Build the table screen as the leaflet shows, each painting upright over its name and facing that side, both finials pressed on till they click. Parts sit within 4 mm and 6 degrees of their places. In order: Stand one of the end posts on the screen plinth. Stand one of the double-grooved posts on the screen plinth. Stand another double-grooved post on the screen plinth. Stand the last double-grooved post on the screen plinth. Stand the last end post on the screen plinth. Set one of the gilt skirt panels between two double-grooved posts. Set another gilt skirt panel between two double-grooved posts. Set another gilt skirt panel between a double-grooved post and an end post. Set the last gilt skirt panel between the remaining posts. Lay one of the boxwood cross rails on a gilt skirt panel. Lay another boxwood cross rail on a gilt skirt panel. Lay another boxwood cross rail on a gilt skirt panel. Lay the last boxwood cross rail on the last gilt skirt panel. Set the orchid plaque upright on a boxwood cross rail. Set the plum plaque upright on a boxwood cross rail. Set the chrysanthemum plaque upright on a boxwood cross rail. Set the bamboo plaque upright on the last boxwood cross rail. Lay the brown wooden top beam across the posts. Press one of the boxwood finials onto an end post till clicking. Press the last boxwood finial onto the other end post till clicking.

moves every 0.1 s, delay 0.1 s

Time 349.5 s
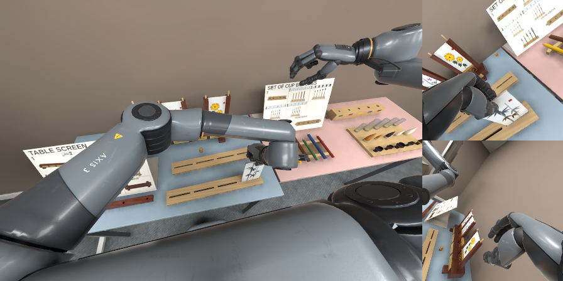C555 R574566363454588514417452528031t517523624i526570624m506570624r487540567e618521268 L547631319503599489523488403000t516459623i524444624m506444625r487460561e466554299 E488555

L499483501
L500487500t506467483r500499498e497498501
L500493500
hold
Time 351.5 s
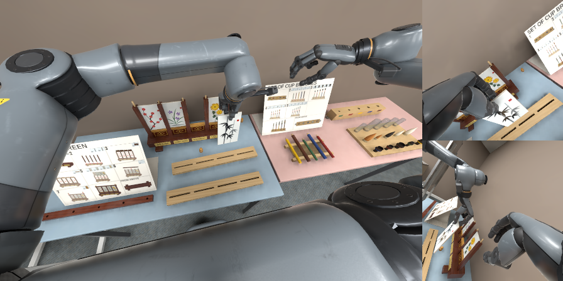C555 R574566363454588514417452528031t517523624i526570624m506570624r487540567e618521268 L515592350502600492520492402000t517459623i524444624m506444624r486458556e434532302 E488555

L468467531502501500500
L469467530502501501500
L469467530503502501500
L469467530503502500500
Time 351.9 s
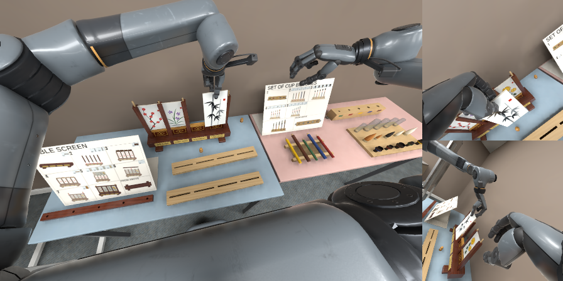C555 R574566363454588514417452528031t517523624i526570624m506570624r487540567e618521268 L499576365501600495518495402000t517459623i524444624m506444624r486458556e424526298 E488555

L469468530503502500500
L469470530503503500500
L471472528504503500500
L476480522504503501500
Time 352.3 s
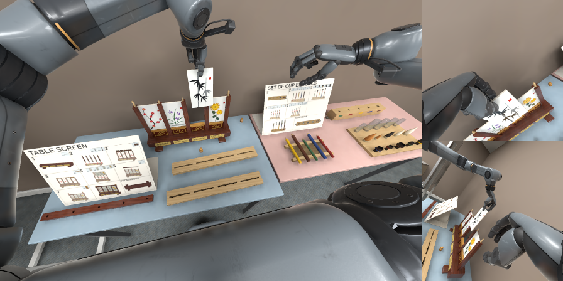C555 R574566363454588514417452528031t517523624i526570624m506570624r487540567e618521268 L487564377501600499514499401000t517459623i524444624m506444624r486458556e421523297 E488555

L483489516504502501500
L490497509502501500500
L496502504501501500500
hold
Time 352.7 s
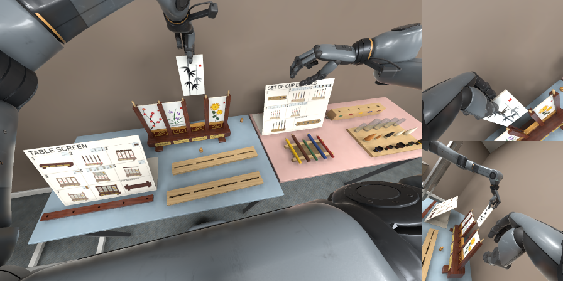C555 R574566363454588514417452528031t517523624i526570624m506570624r487540567e618521268 L478558385501600503511503401000t517459623i524444624m506444624r486458556e418523296 E488555

hold
hold
hold
hold
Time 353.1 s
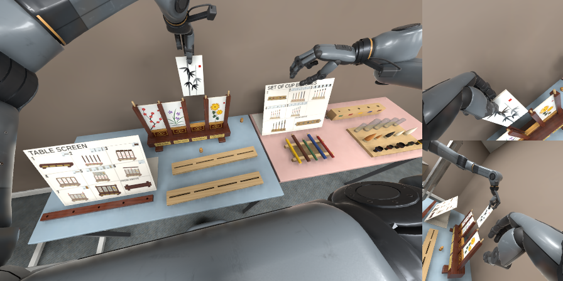C555 R574566363454588514417452528031t517523624i526570624m506570624r487540567e618521268 L478559385500600504511504401000t517459623i524444624m506444624r486458556e418523296 E488555

hold
hold
L500500499500499500500
L501499498499496501500
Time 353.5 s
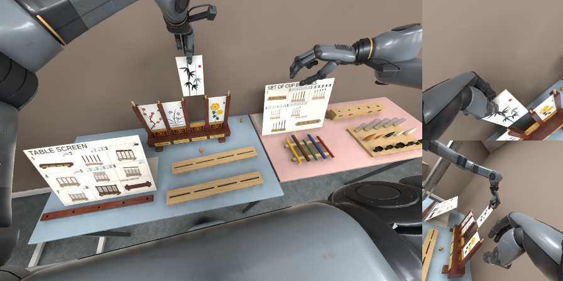C555 R574566363454588514417452528031t517523624i526570624m506570624r487540567e618521268 L478559385500600504511504401000t517459623i524444624m506444624r486458556e418523296 E488555

L503500498499496502500t506468484i499517492m500518490r500499500
L505501500500498502500
L505503500500499503500
L504503500499500503500
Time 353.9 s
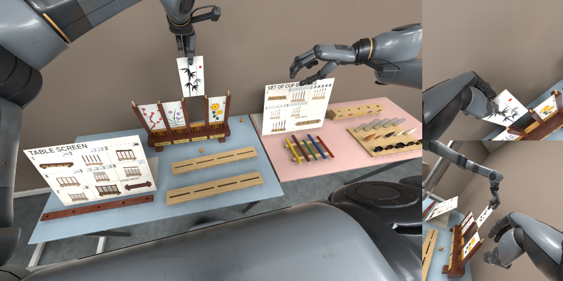C555 R574566363454588514417452528031t517523624i526570624m506570624r487540567e618521268 L480560385498600503515503401000t517459624i524444624m506445624r486457556e422522297 E488555

L503503501499500503500
L503503501500500503500
L504504500
L501504499500500501500
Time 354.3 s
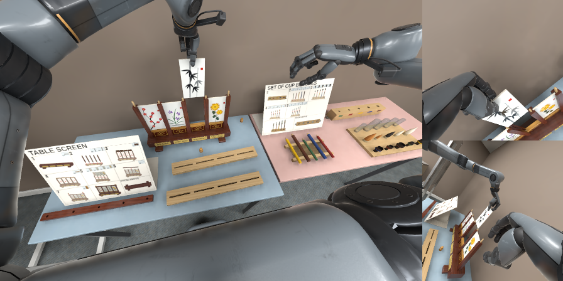C555 R574566363454588514417452528031t517523624i526570624m506570624r487540567e618521268 L481561385493600502515503401000t517459624i524444624m506445624r486457556e424522297 E488555

L499504499
L499504499
L500504500
L502503500
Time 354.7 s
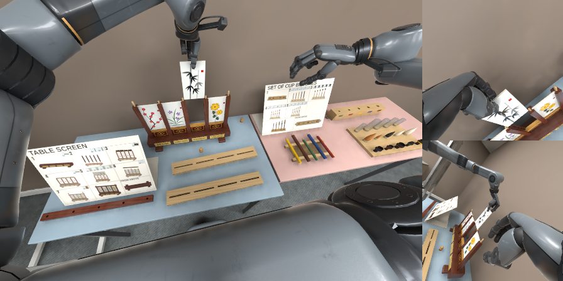C555 R574566363454588514417452528031t517523624i526570624m506570624r487540567e618521268 L481564385493600502515503401000t517459624i524444624m506445624r486457556e424523298 E488555

L503504500
L499499500
hold
hold
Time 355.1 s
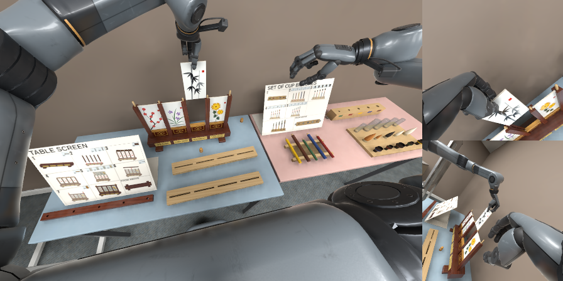C555 R574566364454588514417452528031t517523624i526570624m506570624r487540567e618521268 L481564385493600502515503401000t517459624i524444624m506445624r486457556e424523298 E488555

hold
hold
hold
hold
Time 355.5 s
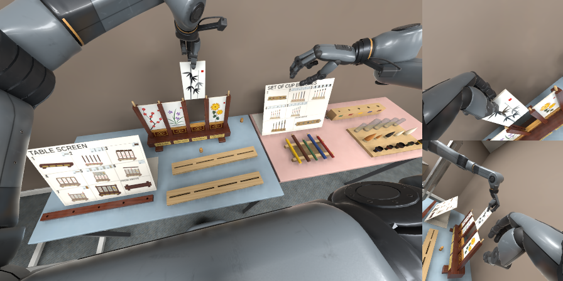C555 R574566363454588514417452528031t517523624i526570624m506570624r487540567e618521268 L481564385493600502515503401000t517459624i524444624m506445624r486457556e424523298 E488555

L500498500
L500497500
L500496500
L500496499
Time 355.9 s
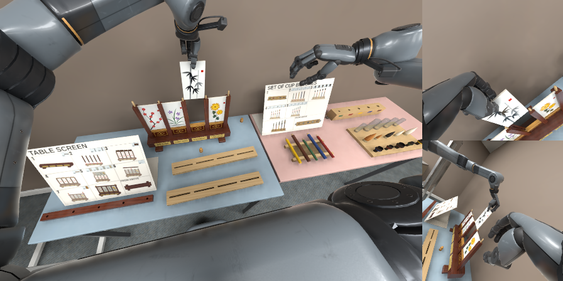C555 R574566363454588514417452528031t517523624i526570624m506570624r487540567e618521268 L481563385493600502515503401000t517459624i524444624m506445624r486457556e424523298 E488555

L500497499
hold
hold
hold
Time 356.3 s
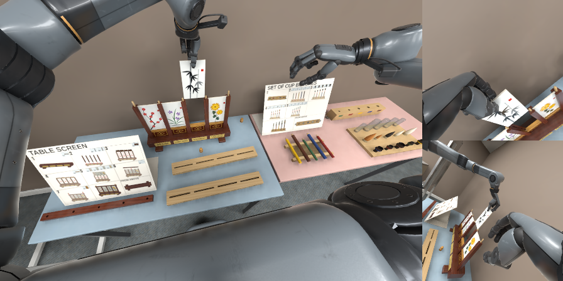C555 R574566363454588514417452528031t517523624i526570624m506570624r487540567e618521268 L481562385493600502515503401000t517459624i524444624m506445624r486457556e424523298 E488555

Lt504468484m500518489
L500500500499502501500
L500502500499503502500
L500503500
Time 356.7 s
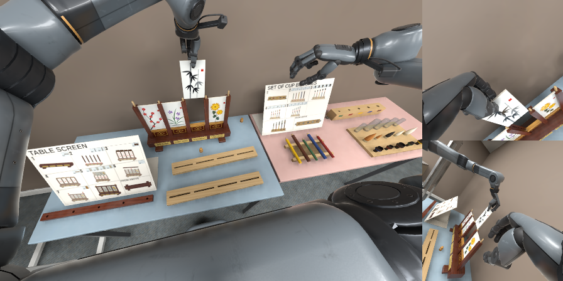C555 R574566363454588514417452528031t517523624i526570624m506570624r487540567e618521268 L481563385492600501513502401000t517459623i524444624m506445624r486457556e425523298 E488555

L501504500500500500500
L503503500
L503503500
L501504499
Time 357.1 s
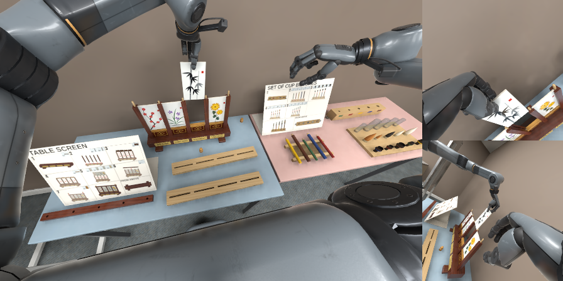C555 R574566363454588514417452528031t517523624i526570624m506570624r487540567e618521268 L482564386491600501513502401000t517459623i524444624m506445624r486457556e425523298 E488555

L498504499500500499500
L496503499500500498500
L495503499501500497500
hold
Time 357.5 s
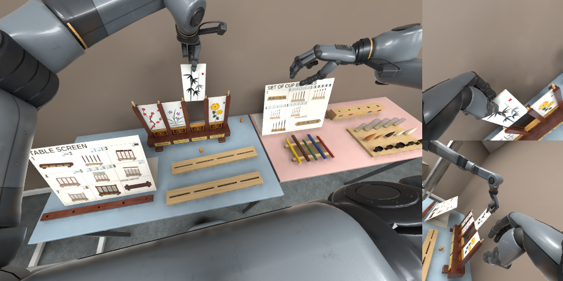C555 R574566363454588514417452528031t517523624i526570624m506570624r487540567e618521268 L481567385493600501513502401000t517459623i524444624m506445624r486457556e423525298 E488555

hold
L500499499
hold
hold
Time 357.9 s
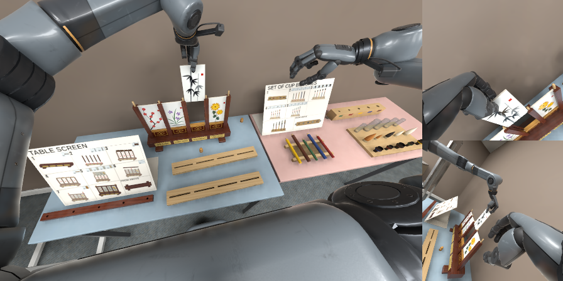C555 R574566363454588514417452528031t517523624i526570624m506570624r487540567e618521268 L481567385494600502513502401000t517459623i524444624m506445624r486457556e422525298 E488555

L499502499500500499500
L497506499
L496513499500500498500
L496522499501500497500
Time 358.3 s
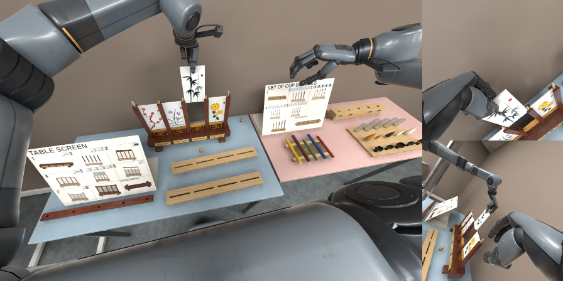C555 R574566363454588514417452528031t517523624i526570624m506570624r487540567e618521268 L480569385496600502513502401000t517459623i524444624m506445624r486457556e421527297 E488555

L497531499
L498539499
L499543500
L500543500
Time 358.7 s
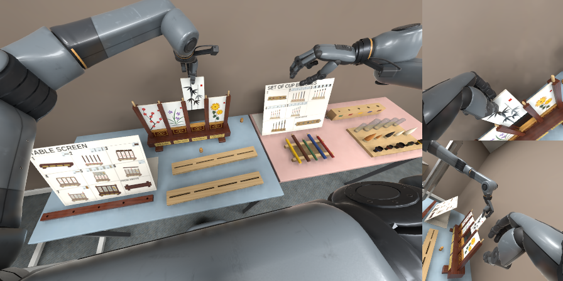C555 R574566363454588514417452528031t517523624i526570624m506570624r487540567e618521268 L479582385498600502513503401000t517459623i524444624m506445624r486457556e418531298 E488555

L500542499
L500538499
L500529500
L500520500t503476490i499513495m500514492
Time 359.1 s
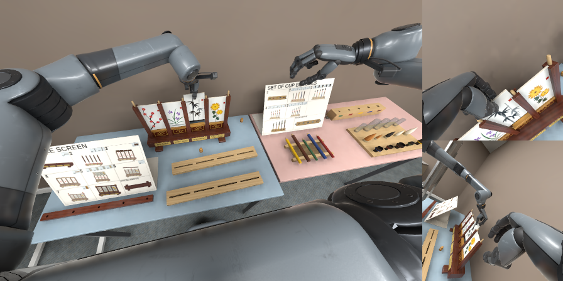C555 R574566363454588514417452528031t517523624i526570624m506570624r487540567e618521268 L479602385498600502513503401000t517459623i524444624m506445624r486457556e419540299 E488555

L500512499t501491497i500504498m500505497
L500505499t500501500i500499500m500499500
Lt500501500i500499500
Lt500502500i500498500m500498500
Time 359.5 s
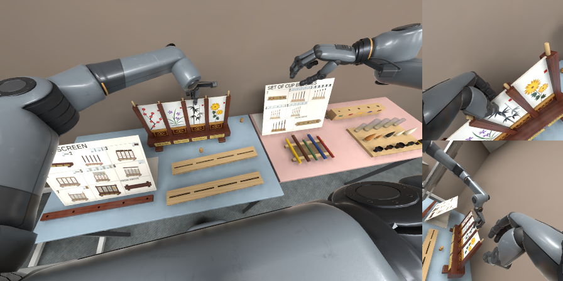C555 R574566363454588514417452528031t517523624i526570624m506570624r487540567e618521268 L479607385498600503513503401002t517461624i524442624m506444625r486457556e419542299 E488555

Lt500502500i500498500m500498500
Lt500507500i501494500m500494500r500501502
Lt500509499i501492500m500493500r500501505
L500500500i500495500r500501505
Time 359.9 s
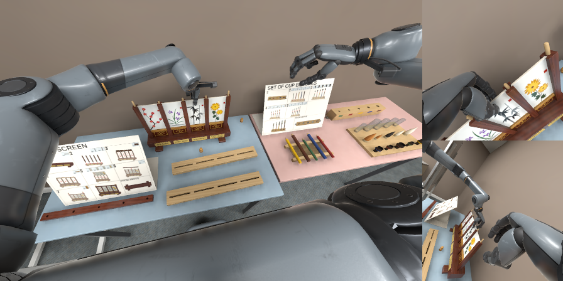C555 R574566363454588514417452528031t517523624i526570624m506570624r487540567e618521268 L479607385498600503513503401011t516466624i525438624m506439625r486457557e419542299 E488555

Lt500504500i500499500r500501505
L500498500r500501505
L500493500r500501504
L500486499r500501503
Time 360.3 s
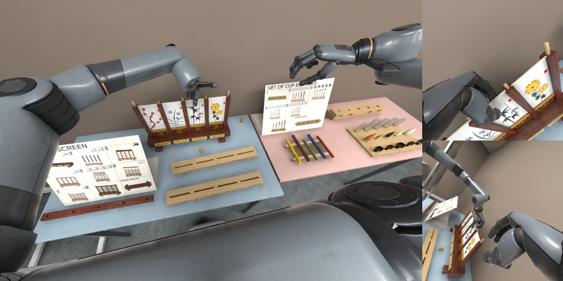C555 R574566363454588514417452528031t517523624i526570624m506570624r487540567e618521268 L479606385498600503513503401020t516472624i525436624m506435625r487459564e419541299 E488555

L498479497r500501502
L494476492
L487476485
L480480477
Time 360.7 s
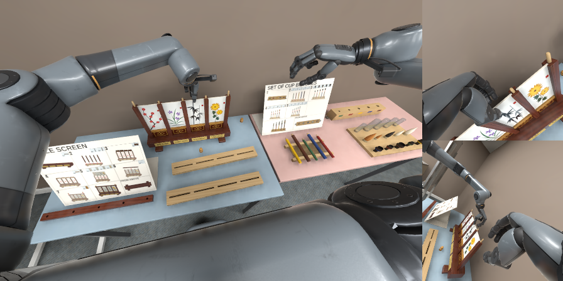C555 R574566363454588514417452528031t517523624i526570624m506570624r487540567e618521268 L477597383498600503513503401020t516472624i525436624m506435625r487460566e414536296 E488555

L474488470500500500500
L472495467
L473503469
L478507475
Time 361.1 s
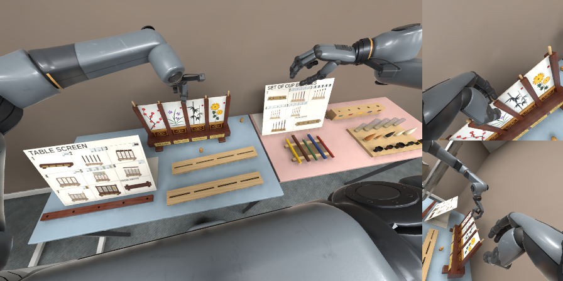C555 R575566364454588514417452527031t517523624i526570624m506570624r487540567e618521268 L467593370498600504513504401020t516472624i525436624m506435625r487460567e400532287 E488555

L486508483
L492507491
L497504497
L500502499
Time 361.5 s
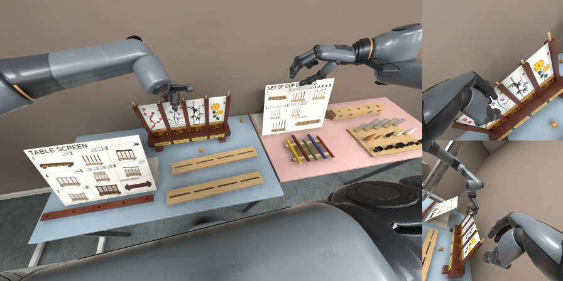C555 R574566364454588514417452528031t517523624i526570624m506570624r487540567e618521268 L461596363498600504513504401020t516472624i525436624m506435625r487460567e395533283 E488555

hold
hold
B500500504
B500500515
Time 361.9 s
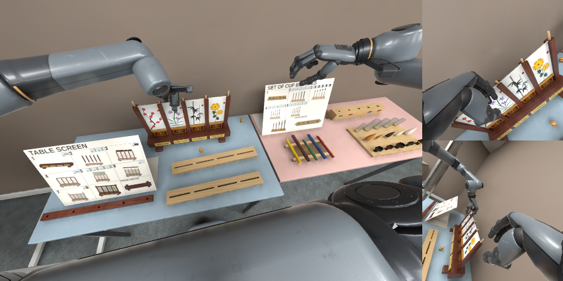C555 R574566363454588514417452528031t517523624i526570624m506570624r487540567e618521268 L461596363498600503513503401020t516472624i525436624m506435625r487460567e395533283 E488555

B500500533
R497500501 L497500500 B500500550
B500500561
B500500564
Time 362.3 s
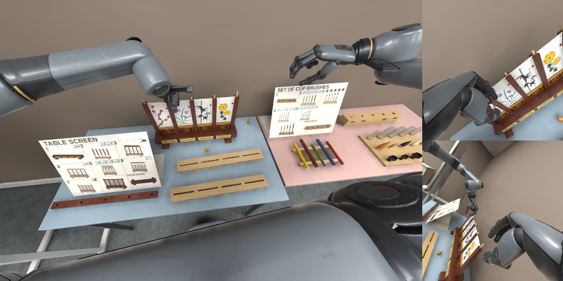C555 R574566364454587514417451528031t517523624i526570624m506570624r487540567e616521271 L460596363497600503513503401020t516472624i525436624m506435625r487460567e393533280 E488555

B500500561
B500500553
B500500541
B500500524
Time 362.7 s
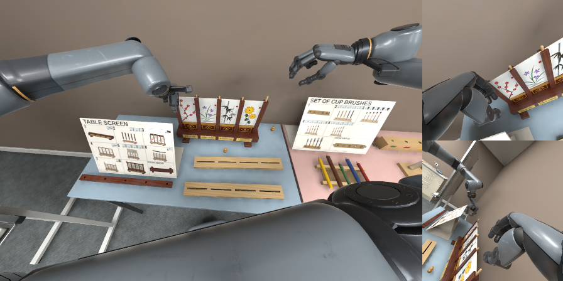C555 R574566364454588514417452528031t517523624i526570624m506570624r487540567e618521270 L461596363498600503513503401020t516472624i525436624m506435625r487460567e395533282 E488555

R502500499 L502499500
R503500499
hold
L501500500
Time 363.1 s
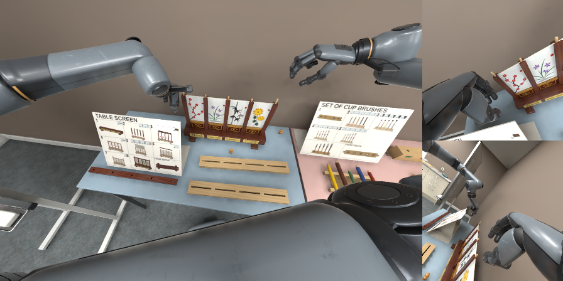C555 R575566363454588514417452528031t517523624i526570624m506570624r487540567e618521268 L461596363498600503513503401020t516472624i525436624m506435625r487460567e395533283 E488555

hold
hold
L496502494500501500500t500501500i500498500m500498500
L494504486500502500500t500507500i501492500m500493500
